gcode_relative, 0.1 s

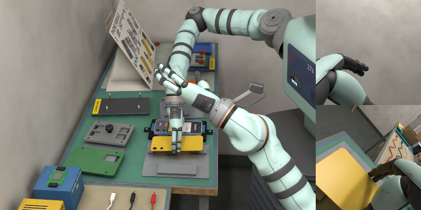R 419 -146 52, 0 1 -100, 32 95 1, 75, tips 12 -2 105, 17 86 105, 3 85 105. L 482 127 452, 16 -97 17, -89 -22 -39, 81, tips 13 10 103, 18 -89 104, 3 -89 105. Base. Camera 684 901 872, -16 -83 -53, -98 22 -4

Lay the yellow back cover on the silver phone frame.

T1 G91 G1 X-5.1 Y-19.0 Z-0.1 A0.0 B0.0 C0.0 S60.9
